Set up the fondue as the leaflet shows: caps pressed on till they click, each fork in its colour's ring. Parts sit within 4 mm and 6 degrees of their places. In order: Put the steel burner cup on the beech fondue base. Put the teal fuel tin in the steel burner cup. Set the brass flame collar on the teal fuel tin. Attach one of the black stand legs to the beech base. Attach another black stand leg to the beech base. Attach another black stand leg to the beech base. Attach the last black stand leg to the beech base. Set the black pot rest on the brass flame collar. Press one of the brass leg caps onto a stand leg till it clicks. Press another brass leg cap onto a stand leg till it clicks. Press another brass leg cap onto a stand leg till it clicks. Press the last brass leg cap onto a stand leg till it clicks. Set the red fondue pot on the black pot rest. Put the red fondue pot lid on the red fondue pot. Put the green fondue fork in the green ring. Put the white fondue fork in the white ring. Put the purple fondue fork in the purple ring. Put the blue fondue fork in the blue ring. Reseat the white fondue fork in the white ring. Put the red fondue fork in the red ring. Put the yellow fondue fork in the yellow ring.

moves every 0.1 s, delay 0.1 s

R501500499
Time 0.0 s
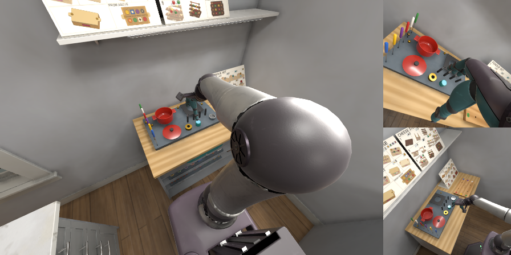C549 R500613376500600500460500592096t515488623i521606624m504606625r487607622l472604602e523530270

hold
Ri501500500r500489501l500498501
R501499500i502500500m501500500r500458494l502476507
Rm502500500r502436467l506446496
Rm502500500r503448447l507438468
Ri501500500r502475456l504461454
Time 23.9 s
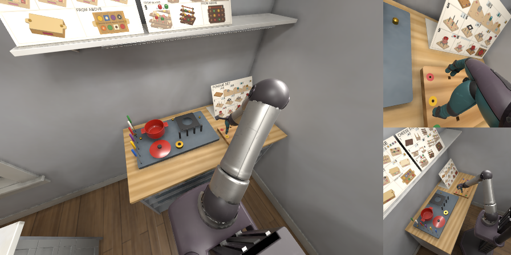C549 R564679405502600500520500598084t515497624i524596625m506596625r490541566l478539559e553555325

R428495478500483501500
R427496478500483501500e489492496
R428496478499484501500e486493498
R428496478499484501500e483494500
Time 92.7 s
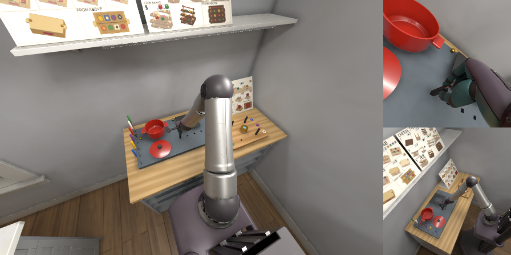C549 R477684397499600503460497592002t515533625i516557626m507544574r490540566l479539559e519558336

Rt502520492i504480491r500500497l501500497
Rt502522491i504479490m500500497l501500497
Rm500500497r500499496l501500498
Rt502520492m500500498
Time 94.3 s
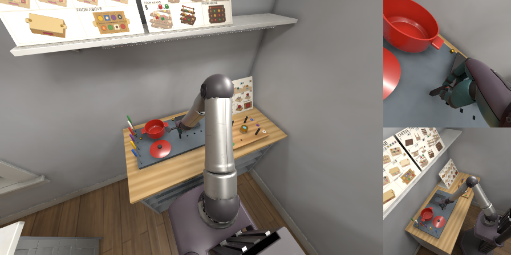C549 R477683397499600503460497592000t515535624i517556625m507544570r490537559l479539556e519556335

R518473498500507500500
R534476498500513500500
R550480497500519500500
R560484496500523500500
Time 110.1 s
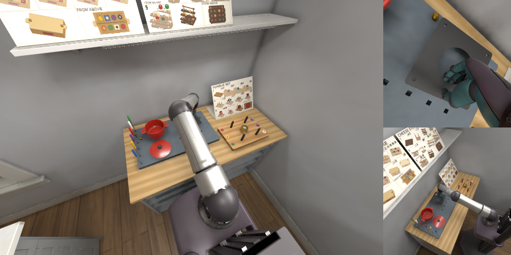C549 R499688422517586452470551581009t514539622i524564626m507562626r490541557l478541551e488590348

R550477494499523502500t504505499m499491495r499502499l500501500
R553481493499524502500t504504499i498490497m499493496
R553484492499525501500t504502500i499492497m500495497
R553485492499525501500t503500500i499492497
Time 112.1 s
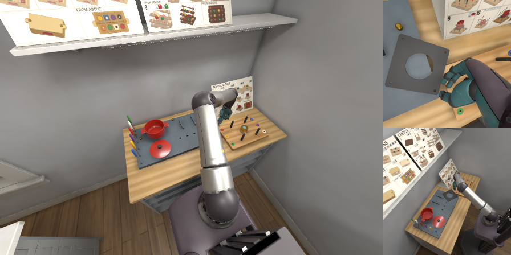C549 R551674414470583452537556574014t515533624i523562626m506561625r491540566l479539559e511582352

R481510490513480496500t500476500i500523500m500524500
R481510490513480496500
R481511490513480496500
R482512490513480495500
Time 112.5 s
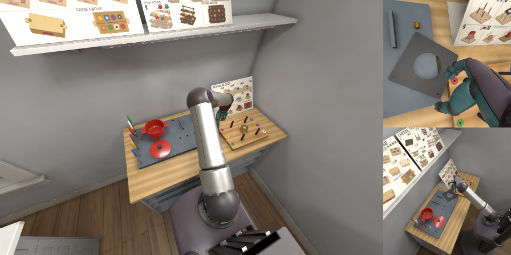C549 R545678412483590459522544587064t515508625i523586626m506587626r491540566l479539559e507575348

R481514490514480495500
R482516490514480496500i500501500e508482490
R482520490513481496500e515485493
R485526491511483496500e521492498
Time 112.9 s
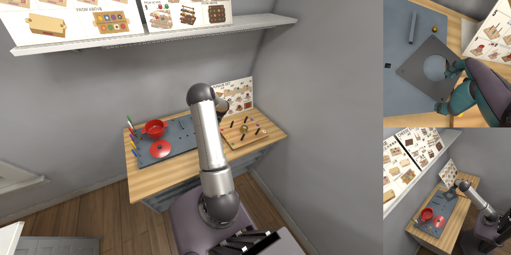C549 R540683410495596471504529596066t515506625i523587626m506587626r491540566l479539559e507569344

R488529492509486497500e526498502
R493523494e521502504
R497513496503496499500
hold
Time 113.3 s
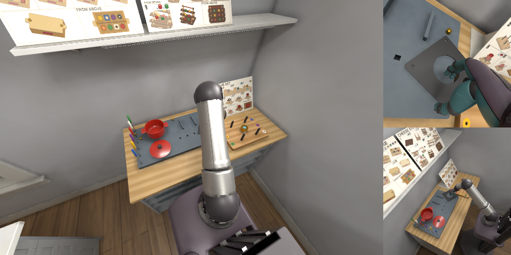C549 R536691408502598479491521597066t515506625i523587626m506587626r491540566l479539559e514567343

hold
R500500499
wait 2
R500500499
R500502498
R500503498500499500500
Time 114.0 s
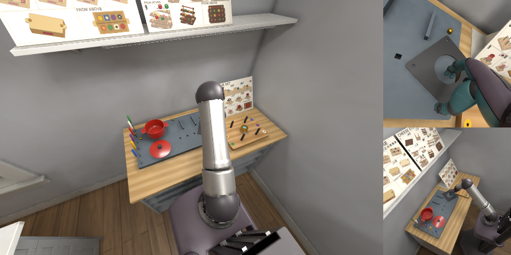C549 R536692408502598480490520597066t515506625i523587626m506587626r491540566l479539559e515567344

R500504497
R500504498
R500504498
R500505498
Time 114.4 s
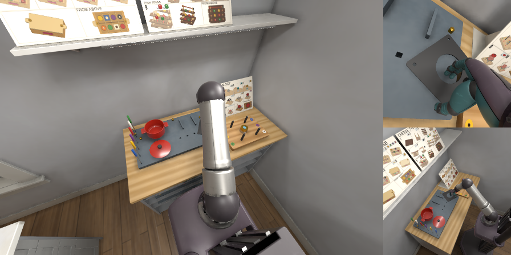C549 R536694408502598480489520597066t515506625i523587626m506587626r491540566l479539559e516567344

R500505498
R500505498
R500504498
R500504499
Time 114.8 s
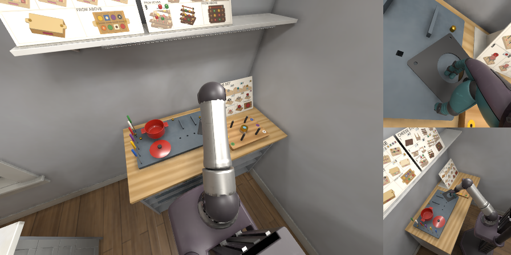C549 R536696408502598480489520597066t515506625i523587626m506587626r491540566l479539559e517568345

R501504499
R501504499
hold
R500499499m500501500
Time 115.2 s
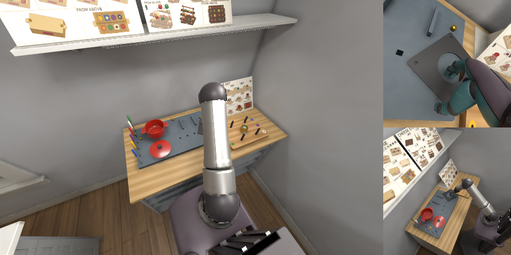C549 R536696408502598480489520597065t515506625i524587626m506587626r491540566l479539559e518569345

hold
hold
hold
hold
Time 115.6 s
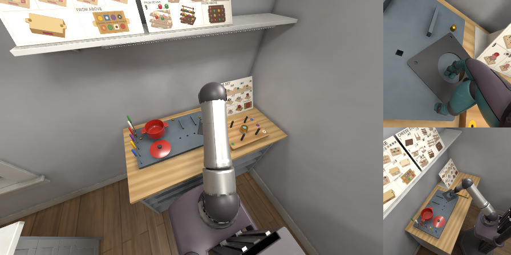C549 R536696408502598480489520597066t515506625i524587626m506587626r491540566l479539559e518569345

hold
R501500494
R501500490
R502500483
R502500478
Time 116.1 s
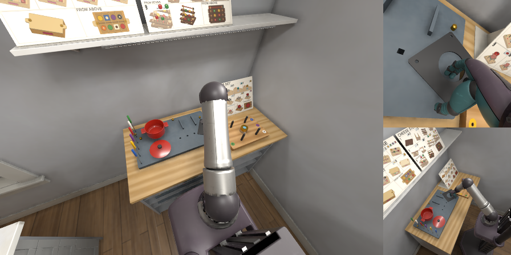C549 R536696407502598480489520597066t515506625i524588626m506588626r491540566l479539559e519568345

R504500474
R503500472i500497500m500499500
R503500471
R503501470i501494500m500497500e523489490
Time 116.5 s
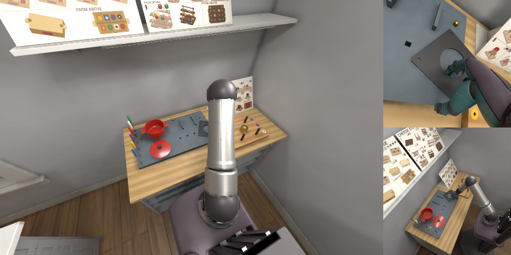C549 R537696399502598481489520598069t515506625i523591625m506589626r491540566l479539559e524564342

R503501471e523490489
R503501470i500494500m500496500e520492490
R503502470
R502502469i500496500m500495499
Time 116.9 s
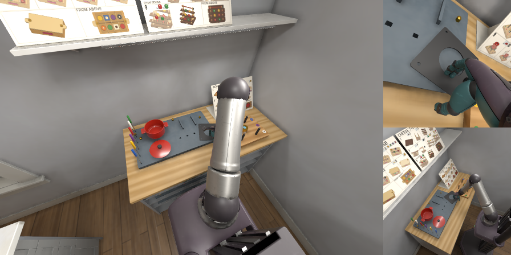C549 R538696391502598481490519598067t515506625i524587625m506590625r491540566l479539559e532560338

R502502469m500495499
R502502470m500495499
R502502470
R503502471i500499500
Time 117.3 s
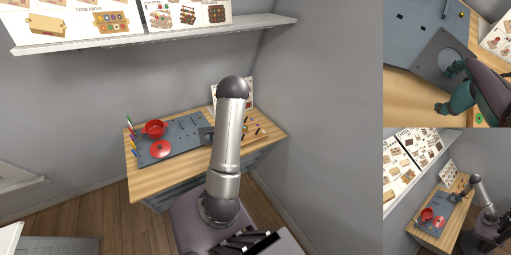C549 R539696382502598481489519598065t515506625i524585625m507588625r491540566l479539559e531558336

R503502475m499495500
R502501480i500501500
hold
R501501492
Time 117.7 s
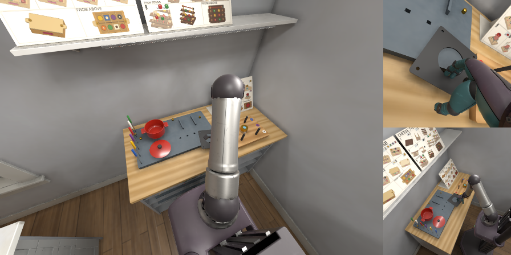C549 R540696375502598481489519598065t515506625i524585625m506588625r491540566l479539559e527557336

Ri500501501m500495501
Ri501502501
hold
hold
R501502494i500502500m500494500
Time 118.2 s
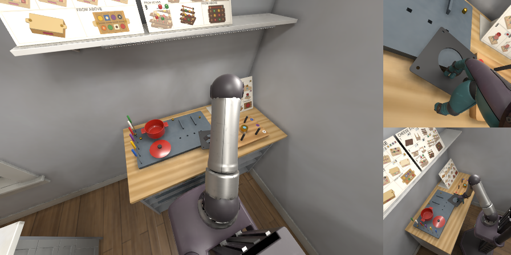C549 R540696375502598481489519598065t515506625i524586626m506588626r491540566l479539559e526557336

R501502491
R501502491i500503499
R501502493
Rm500494499
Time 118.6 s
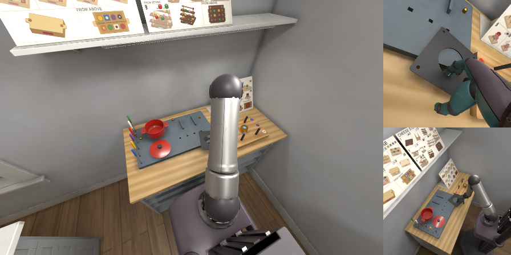C549 R540696373502598481489519598066t515506625i524588626m506588626r491540566l479539559e525557335

Ri499500500m500495499
Ri499499500
Rm500497500
Ri500499500m500498500
R499501499
R498502500m500499500
R497503500
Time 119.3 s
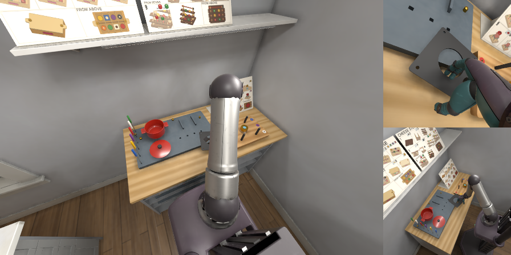C549 R540696373502598480489520597065t515506625i523588625m506585625r491540566l479539559e525557336

R496504501
R496504501m500500501
R497504500m500501501
R499505500m500502501e501504504
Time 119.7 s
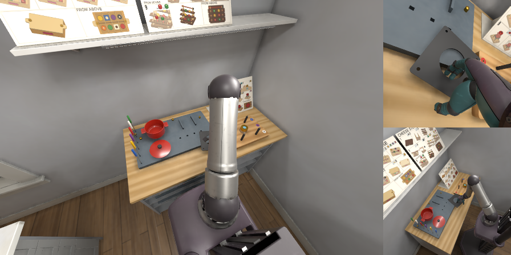C549 R539697373502598480489520597065t515506625i523588625m506585625r491540566l479539559e524558337

R500505499m500501500
R501505499
R501505499
R500505499
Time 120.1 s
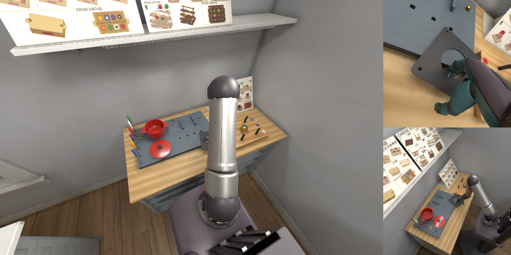C549 R538699373502598480489520597066t515507625i523588625m506587626r491540566l479539559e524559338

R500504500
R500503500
hold
hold
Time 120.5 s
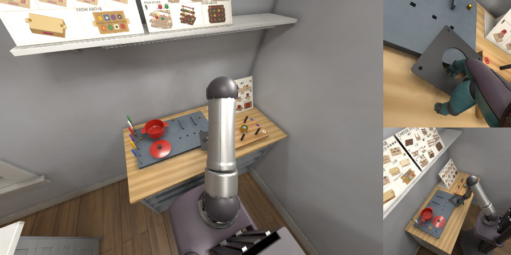C549 R538700373502598480489520597066t515507625i523588625m506587626r491540566l479539559e524561339

hold
R500499500t500505500i500493500m500494500
R500499501t500511500i500488500m500488500
R500499502t500506500i500493500m500493500
R500499503t500510499i500496500m500496499r500500499l500500499
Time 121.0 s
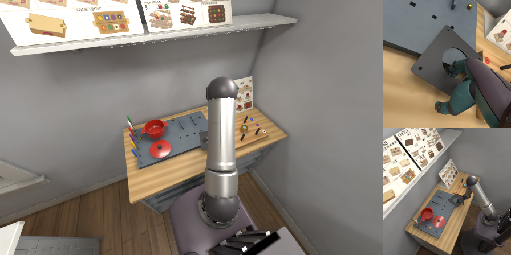C549 R538701373502598480489520597056t515511625i523582625m506582626r491540566l479539559e524561339

R500499502t501522496i499490499m500492497r500500497l500500498
R499499502t503539488i498479496m499481494l501500497
R499499502r500500497l501501497
R499498503t499489502i501501500m500502501r499500502l500500502
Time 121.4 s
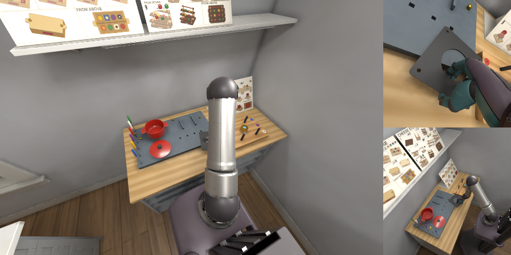C549 R538701374502598480489520597034t516526623i523576625m506575624r491540565l478539558e524561339

Rt499484503i501503501m501507503l500500502
R500497501t499477504m501513505r500500502
Rt500490501i501501501m501505501r500500501l500500501
Rt500500499m500501499
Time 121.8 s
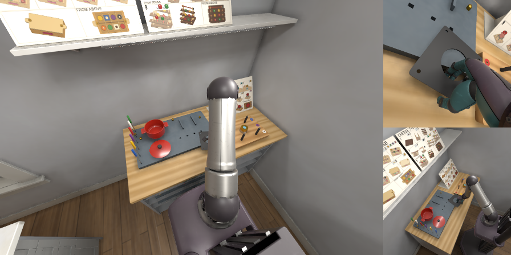C549 R538700375502598480489520597044t515517625i524576626m506576626r490540566l479539559e524561339

Rt500504499m500499499
hold
Rt500502500i500498499m500498500
Ri499498499
hold
R500499498m500498499
Ri500498499
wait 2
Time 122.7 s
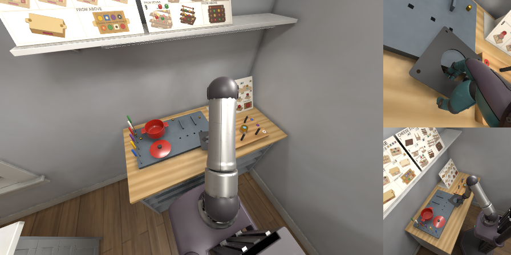C549 R538700375502598480489520597043t515518624i524577625m507576625r490540566l478539559e524561339

R500499499i500498500m499498500
Rt500504500i500500501m499500500
Ri500501500
Rt500504500i500501500
Rt500504500m501500500
hold
Rt500503500
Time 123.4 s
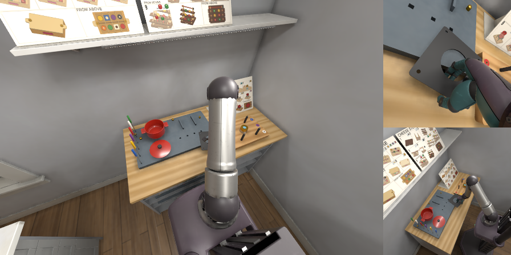C549 R538700375502598480489520597039t515523624i524578625m506576625r490540566l478539559e524561339

Rt500503500
Rt500503500
Rt500503500
Rt501513497i499493499m499492498r500500499l500500499
Rt502528490i498485497m499484495r500500497l501500497
Rt504539481i498478495m499478492
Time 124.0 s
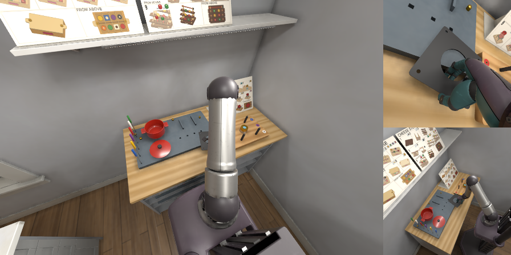C549 R538700375502598480489520597034t516527624i524576625m506575625r490540566l478539559e524561339

Rr500500497
Rt505535483i498478494m500484494r500500497l501501498
Rt502516494i498481495m500493499l501501498
Rt501515495i498481495r500500497l500500498
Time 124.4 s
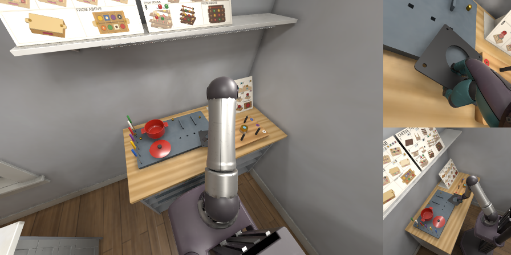C549 R538700375502598480490520597000t517548616i523567623m506557619r490540562l479539556e524561339

Rt501517493i498481495m500494499r500500497l500500498
Rt503523489i498482495m500494498l500500498
Rt503526487r500501497l500501498
hold
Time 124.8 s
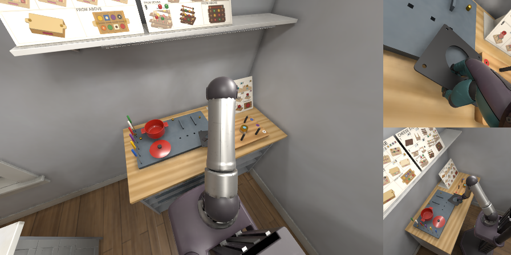C549 R538700375503598480490520597000t516544620i523563623m506553619r490540559l479540553e523561339

Rt503525487i498483495m499494498l500501498
Rt502523488i498486496m499493497r500501499
hold
R499496498501500500500
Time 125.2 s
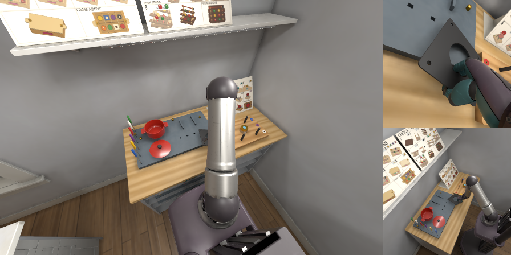C549 R538700375503598480490520597000t516547620i523559622m505551619r490541557l478541551e523561339

R499490498503500498500r499501499l500501500
R499484498506500496500
R499480498508499493500m500494496r499501499
R500477499511499490500
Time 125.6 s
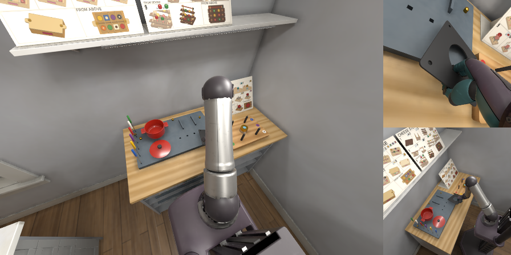C549 R538698375505598484491517598000t517548619i523559622m505551619r490542556l478542551e520560338

R500477500511500489500t501521489i498485495m500492495r500501499e444500488
R501480500510500490500m499491496e449503490
R501486500t500518491i498483494m499491496e467503493
Rt500519490i498483493m498491495e484502496
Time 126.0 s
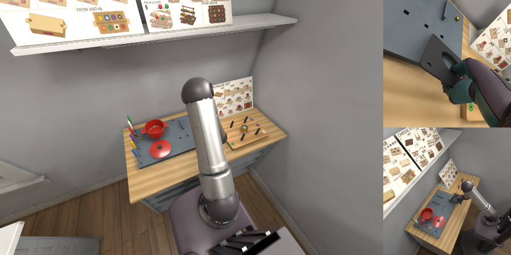C549 R539691376517598495492507599000t517551619i523558623m506550619r490543556l478542551e504559335

Rt500519490m499491495
R501498500501500500500t498521488i496484493m497490494
hold
hold
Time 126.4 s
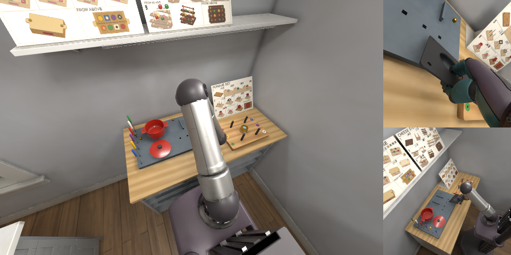C549 R539691376518598496491505600000t517551620i523557623m507549619r490543555l478542551e499559334

Ri497482492
R500499499500500501500t499521489i498482492
R500501499499500502500
R499503498498500503500i499481492e502504503
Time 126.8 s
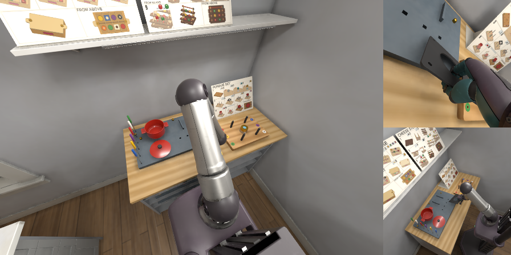C549 R539691376518598497491505599000t517551620i523557624m506549619r490543555l478542551e499560334

R499505498497500503500i497483492m498489493
R499507498497499503500i495484493
R498507498497499503500i494486494
R499508498496499503500
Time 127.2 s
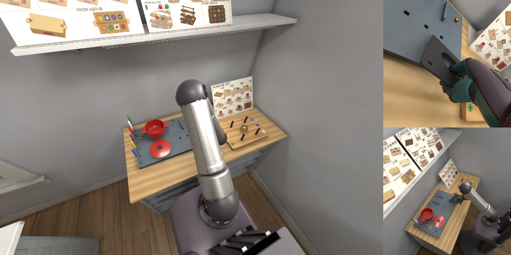C549 R538692376516599495491506599000t517551620i525556623m506548618r490543555l478542551e499561335

R499508498496500504500i496483492
R499508498495500504500
R499508498495499504500
R499508498495499504500t499522488i499480491
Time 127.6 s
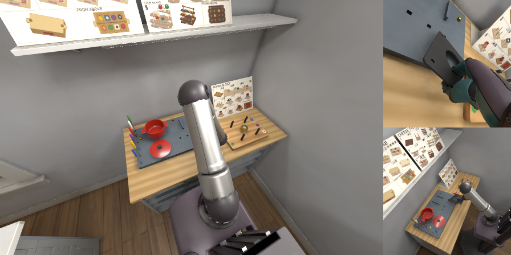C549 R538694376514599494490508599000t517550620i521558624m506547618r490543555l478542551e501562337

R499509497495499504500t498522488
R498509497494499504500t498523487m499495498
R498510497494499504500t498523487i501479490
R498509497494499505500
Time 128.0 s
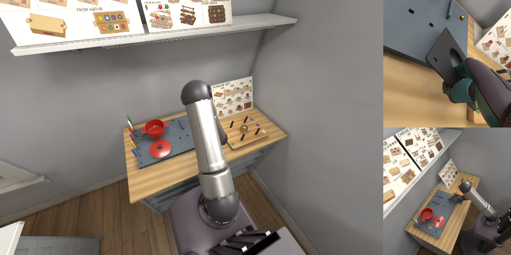C549 R537696376511599491489510599000t515549621i518558623m505546618r490543555l478542551e503563339

R497510497494499505500i501480491m500494496
R496510497493498505500i497486494
R495510497493498505500
R496509497493498505500t496526486i500481492m499497498
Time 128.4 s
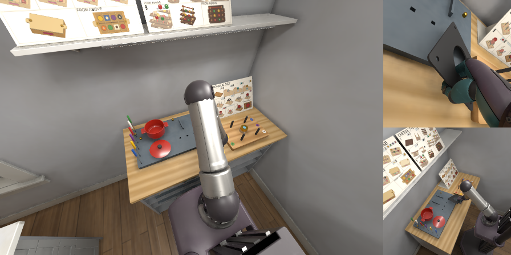C549 R537699375508599488489513599000t517547621i521557623m506545618r490543555l478542551e506564340

R496509496i499482493
R496510496494497504500i497485494m499496497
R494510496494496505500t496529484i495491497
R495508496494496504500
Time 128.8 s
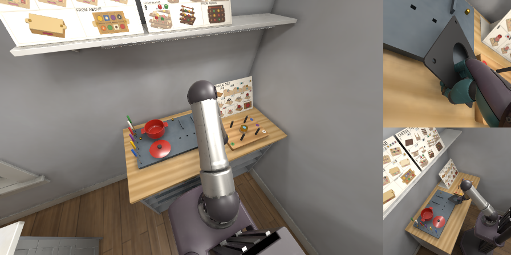C549 R536701375505599486489515598000t517545622i524555622m505543617r490543555l478542551e508565341

Ri498486495
hold
R497505496
Ri496486495
R497505496496498504500
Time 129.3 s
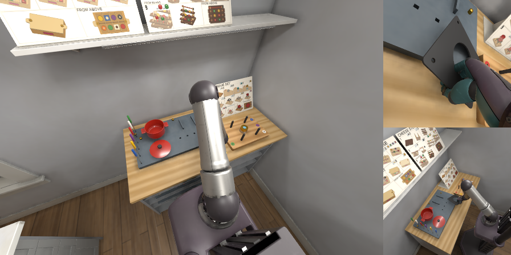C549 R536702375505599484488516598000t516545622i525556623m505543617r491543555l478542551e509565342

hold
hold
hold
R498505496t497516494i499492498m500498499
R498505495t500501500i501500500m500499500r500500499
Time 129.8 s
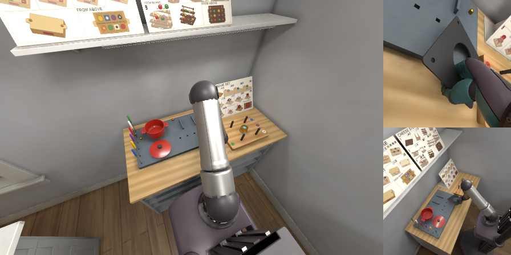C549 R536702375505599484487517598000t516545622i523557623m505543617r491543555l478542551e510565342

Rt500498500i500502500m500502500r500500499
R498503495t500499499i500503500m500504500r500500501
Rt499490499i500511501m499515503r500499502l500499501
R500498497t498478499i501522501m499527505r499498507l500500503
